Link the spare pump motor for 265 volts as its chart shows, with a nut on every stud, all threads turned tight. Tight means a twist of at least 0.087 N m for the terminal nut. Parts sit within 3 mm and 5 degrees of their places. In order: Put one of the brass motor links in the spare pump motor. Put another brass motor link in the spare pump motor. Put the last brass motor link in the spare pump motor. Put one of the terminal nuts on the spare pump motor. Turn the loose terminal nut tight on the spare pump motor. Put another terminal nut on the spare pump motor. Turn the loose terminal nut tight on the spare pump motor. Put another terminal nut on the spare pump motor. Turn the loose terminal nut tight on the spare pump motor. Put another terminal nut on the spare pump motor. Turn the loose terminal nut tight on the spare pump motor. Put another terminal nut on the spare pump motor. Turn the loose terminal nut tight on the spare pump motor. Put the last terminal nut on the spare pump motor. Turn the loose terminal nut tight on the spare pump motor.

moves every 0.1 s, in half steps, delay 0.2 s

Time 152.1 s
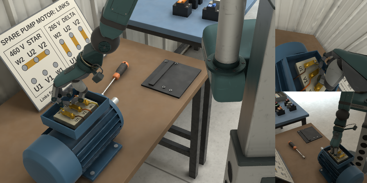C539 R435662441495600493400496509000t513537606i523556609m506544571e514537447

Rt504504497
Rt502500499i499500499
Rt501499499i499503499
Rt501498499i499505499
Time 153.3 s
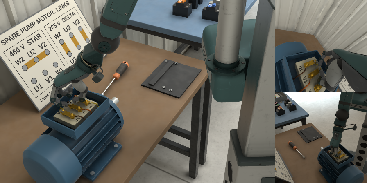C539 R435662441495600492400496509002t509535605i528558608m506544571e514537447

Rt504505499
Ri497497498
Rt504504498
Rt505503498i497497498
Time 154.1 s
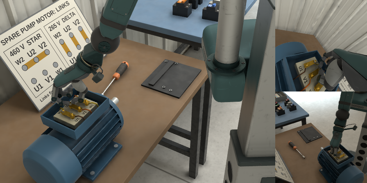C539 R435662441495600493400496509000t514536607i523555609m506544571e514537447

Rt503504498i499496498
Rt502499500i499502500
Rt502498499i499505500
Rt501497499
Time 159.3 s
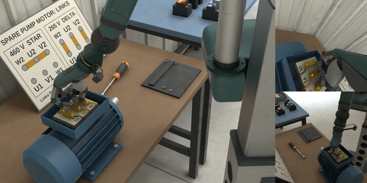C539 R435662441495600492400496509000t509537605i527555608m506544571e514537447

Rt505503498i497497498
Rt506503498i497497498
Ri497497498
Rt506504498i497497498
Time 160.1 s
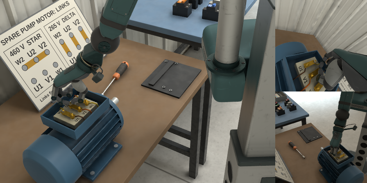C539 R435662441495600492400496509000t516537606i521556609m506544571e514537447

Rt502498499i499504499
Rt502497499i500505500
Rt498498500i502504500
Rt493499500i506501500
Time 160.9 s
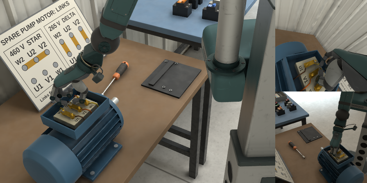C539 R435662441495600492400496509004t513534605i524561608m506544571e514537447

Rt504507499i496493498
Rt505505499i496494498
hold
Rt504504498i497497498
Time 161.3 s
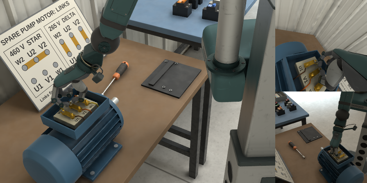C539 R435662441495600492400496509000t510538606i526554607m506544571e514537447

Rt504503498
Rt505503498i496498498
Rt505503498i496497498
Rt505504498i496497498
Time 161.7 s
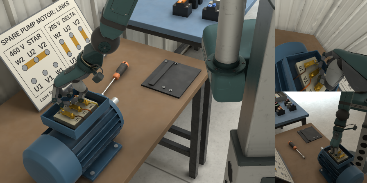C539 R435662441495600492400496509000t512537606i524555608m506544571e514537447

Rt504504497
Rt504504497
Rt502500499i499500499
Rt502499499i499503499
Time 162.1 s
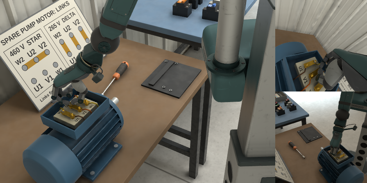C539 R435662441495600492400496509000t517536606i520556609m506544571e514537447

Rt501497499i499505499
Rt499497499i501504500
R500500500t495498500i504502500
Rt491500501i508499501
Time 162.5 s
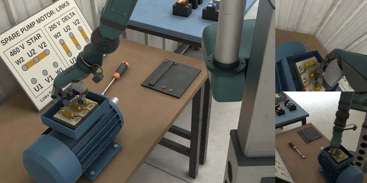C539 R435662441495600492400496509001t519535605i518559608m506544571e514537447

Rt490502501i509497501
Rt493503500i505496500
Rt499504499i501495499
Rt503506499i496493498
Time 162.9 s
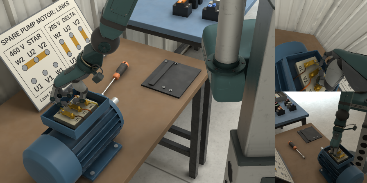C539 R435662441495600492400496509003t511534606i526560609m506544571e514537447

Rt505507499i496493498
Rt505504500
Rt504504499i497497499
Rt504504498i497497498
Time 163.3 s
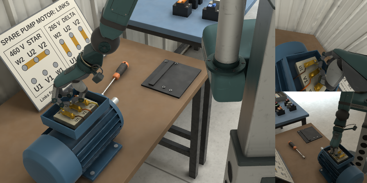C539 R435662441495600492400496509000t510538606i525554608m506544571e514537447

Rt505503498i497497498
Rt505504497i497497497
Rt506504497i497497497
Rt505504497i497496497
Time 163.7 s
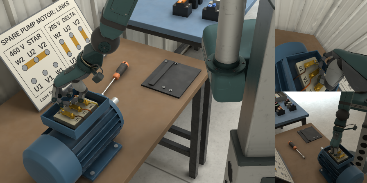C539 R435662441495600492400496509000t512537607i523555609m506544571e514537447

Rt504504497
Ri499496498
Rt502499500i499502500
Rt502498499i499505500
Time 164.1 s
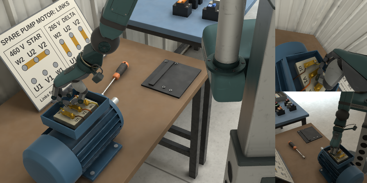C539 R435662441495600492400496509000t517536606i520556609m506544571e514537447

Rt500497500
Rt497498500i503503500
Rt492499500i506500500
Rt490501500i509497500
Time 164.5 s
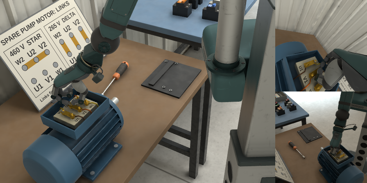C539 R435662441495600492400496509003t519535605i519560608m506544571e514537447

Rt492502500i507496500
Rt497503500i503495499
Rt502506499i498494498
Rt504507499i495493498
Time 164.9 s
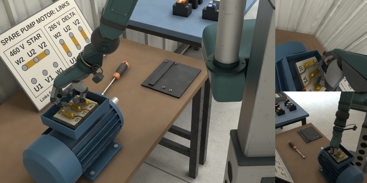C539 R435662441495600492400496509002t510535605i527559609m506544571e514537447

Rt505505499
hold
Ri498497498
Rt504503498i497497498
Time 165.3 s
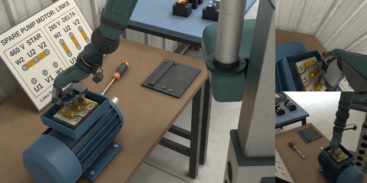C539 R435662441495600492400496509000t511538606i525554608m506544571e514537447

Rt505503498
Rt506504497i497497497
Ri497496497
Rt505505497
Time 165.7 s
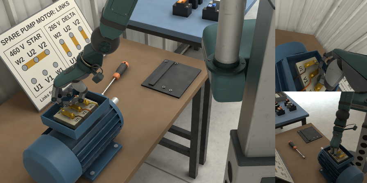C539 R435662441495600493400496509000t513536606i523556609m506544571e514537447

Ri498496498
Rt502499500i499501500
Rt502498499i499503500
Rt501497499i499505500
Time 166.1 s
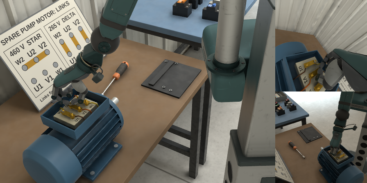C539 R435662441495600492400496509000t518536606i519557608m506544571e514537447

Rt498497500i501504500
Rt494499500i505502500
R500500500t491501500i509498500
Rt491502500i509496500
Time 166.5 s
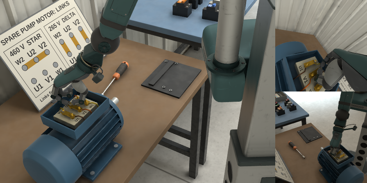C539 R435662441495600492400496509004t519534605i518561608m506544571e514537447

Rt495503500i505495499
Rt499505500i499494499
Rt504506499i496493498
Rt504506498i495494498
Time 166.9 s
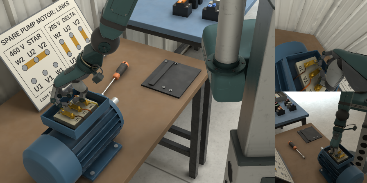C539 R435662441495600492400496509001t509535605i528558608m506544571e514537447

Rt505504499
hold
Rt505504498i498497498
Rt505504498i497497498
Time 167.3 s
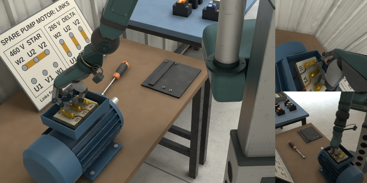C539 R435662441495600492400496509000t511538606i525554608m506544571e514537447

hold
Rt505504497i496497497
Rt505504497
Ri498496498
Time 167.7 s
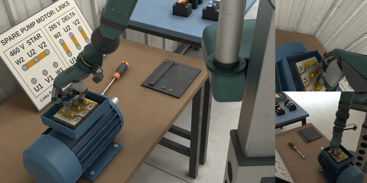C539 R435662441495600492400496509000t514537607i522556609m506544571e514537447

hold
Rt502499499i499502500
Rt502497499i499505500
Rt500497499i500505500
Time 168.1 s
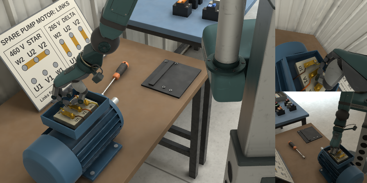C539 R435662441495600492400496509000t518536606i519557608m506544571e514537447

Rt496498500i503503500
Rt492500501i507499500
Rt490502501i509497500
Ri507496499
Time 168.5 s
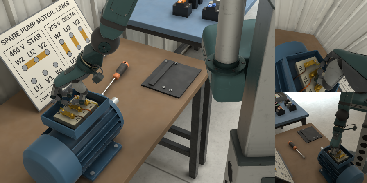C539 R435662441495600492400496509004t518533605i519561608m506544571e514537447

Rt497504499i502495499
Rt502506499i497494499
Rt505507498i495493498
Rt505505499i496495499
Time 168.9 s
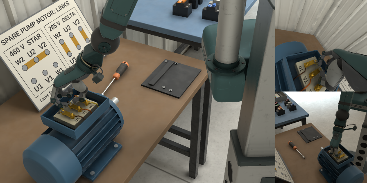C539 R435662441495600492400496509000t509535606i528557608m506544571e514537447

hold
Rt505504498i497497498
R500502500t505504497
Rt506504497i497497497
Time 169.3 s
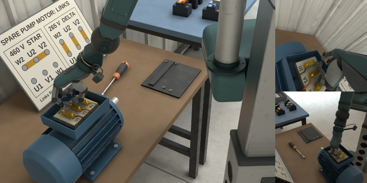C539 R435662441495600492400496509000t511537606i524555609m506544571e514537447

Rt506504497i497496497
Ri497496498
Rt505504498
hold
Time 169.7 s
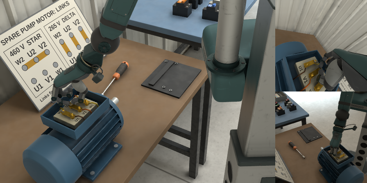C539 R435662441495600492400496509000t515537606i521556609m506544571e514537447

Rt502499500i499501500
Rt502498499i499504499
Rt501497499i499505499
Rt498498500i502504500
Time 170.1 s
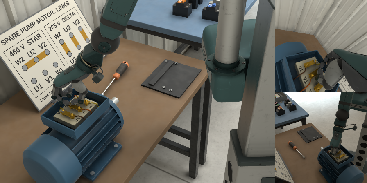C539 R435662441495600492400496509000t518536606i519557609m506544571e514537447

Rt493499500i506501500
Rt490501500i509498500
Rt491502500i508496500
Rt496503500i504495500
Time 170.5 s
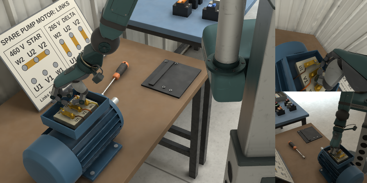C539 R435662441495600492400496509004t517534605i520561608m506544571e514537447

Rt501505500i499494499
Rt504507499i496493498
Rt505505499i496494498
hold
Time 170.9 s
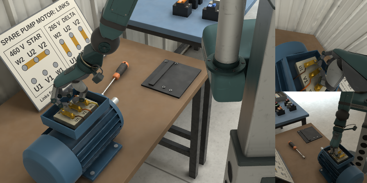C539 R435662441495600492400496509000t509537605i527556608m506544571e514537447

Rt504504498i497497498
Rt505503498i497497498
Ri496498498
Rt505504498i496497498
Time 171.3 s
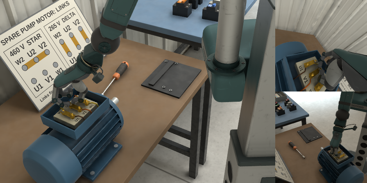C539 R435662441495600492400496509000t512538606i525554608m506544571e514537447

Rt505504497
Rt504504497i497496497
Rt504505497
Rt502500499i499500499
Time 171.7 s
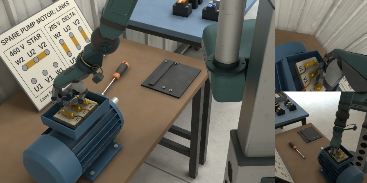C539 R435662441495600493400496509000t516536606i521556609m506544571e514537447

Rt502499499i500503500
Rt501497499i499505500
Rt499497499i501504500
Rt495498500i504502500
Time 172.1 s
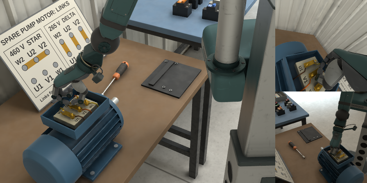C539 R435662441495600492400496509000t519536606i519557608m506544571e514537447

Rt491501501i508499500
Rt490502501i509497500
Rt494503501i506496500
Rt499504499i501495499
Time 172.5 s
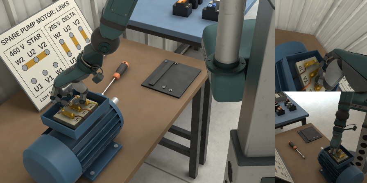C539 R435662441495600492400496509004t515533605i522561608m506544571e514537447

Rt503506499i496493499
Rt504507498i495493498
Rt505505499
Ri498497498
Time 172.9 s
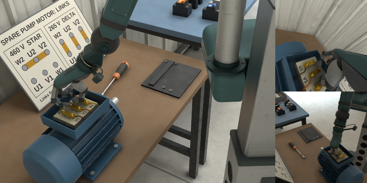C539 R435662441495600492400496509000t510537605i527555608m506544571e514537447

Rt505504498i498497498
Rt505503498i497497498
Rt505503497i496497497
Rt505504497
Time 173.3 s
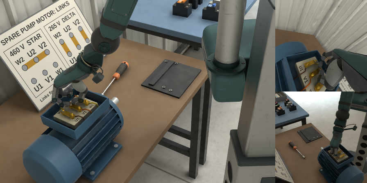C539 R435662441495600492400496509000t512538606i525555609m506544571e514537447

Rt505504497i497496497
Ri498496498
Rt503504498
Rt502499500i499502500
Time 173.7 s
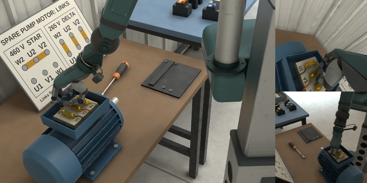C539 R435662441495600492400496509000t516536606i520556608m506544571e514537447

Rt502498499i500505500
Rt501497499
Rt497498500i503503500
Rt492499500i506500500
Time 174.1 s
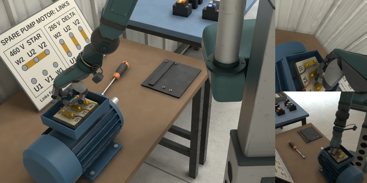C539 R435662441495600492400496509001t519536606i518558608m506544571e514537447

R500500500t490501501i509497500
Rt492502500i507496500
Rt497504500i503495499
Rt501506499i498494499
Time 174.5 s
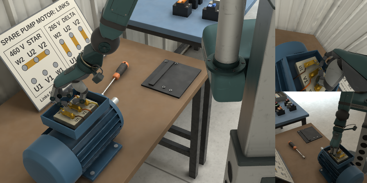C539 R435662441495600492400496509004t513534605i524560608m506544571e514537447

Rt504507498i495493498
Rt505505499
hold
Rt505504498i498497498
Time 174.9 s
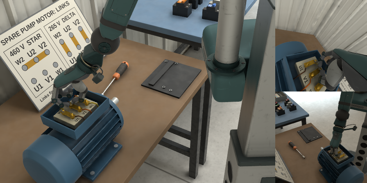C539 R435662441495600492400496509000t510538606i526554608m506544571e514537447

Rt505504498i497497498
Rt505504497
Rt506504497i497497497
Ri497496497
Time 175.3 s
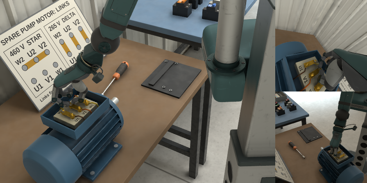C539 R435662441495600492400496509000t512537607i524555609m506544571e514537447

Rt505504497
Rt504504498i499496498
Rt502499500i499500500
Rt502498500i499504500
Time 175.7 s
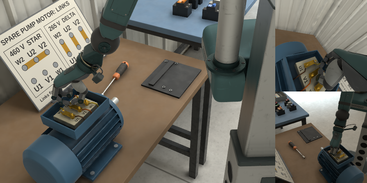C539 R435662441495600492400496509000t516536606i519557609m506544571e514537447

Rt501497499i499505499
Rt499498500i502504500
Rt494499500i505501500
Rt491501500i508498500
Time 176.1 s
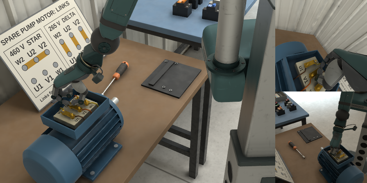C539 R435662441495600492400496509002t519534606i518559608m506544571e514537447

Rt490502500i508497500
Rt495503500i505496500
Rt500505499i500495499
Rt504506499i496493498
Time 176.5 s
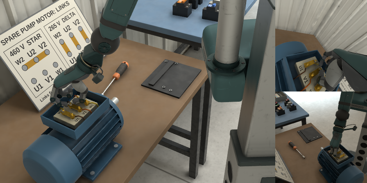C539 R435662441495600492400496509002t511534605i526559608m506544571e514537447

Rt505506499i496493498
R500500500t505504499i497496499
hold
Rt505504498i497497498
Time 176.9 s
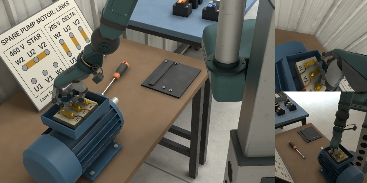C539 R435662441495600492400496509000t510538606i525554608m506544571e514537447

Rt506504498i497497498
Ri497497498
Rt506504497i497497497
Rt505504497i497496497
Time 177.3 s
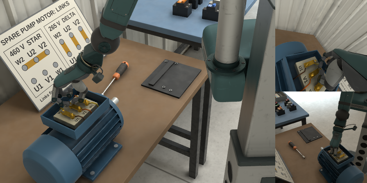C539 R435662441495600492400496509000t512537606i523555609m506544571e514537447

Rt505504497
Ri499496498
Rt502499500i499502500
Rt502498500i499505500
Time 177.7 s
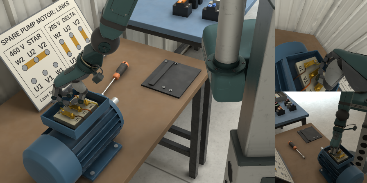C539 R435662441495600492400496509000t517536606i519557608m506544571e514537447

Rt500497500i500505500
Rt496498500i503503500
Rt492500500i508499500
Rt490501500i509497500
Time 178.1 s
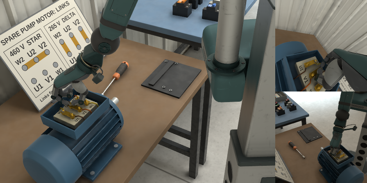C539 R435663441495600492400496509003t519535606i518560608m506544571e514537447

Rt492502500i506496500
Rt497504499i501495499
Rt502506499i497494499
Rt505507499i496493498
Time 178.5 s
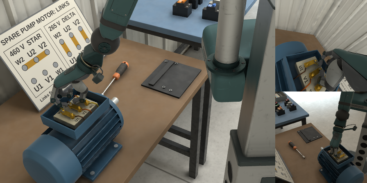C539 R435663441495600492400496509002t509535606i527559608m506544571e514537447

Rt505504499
hold
Rt505503498i497497498
Rt506503498
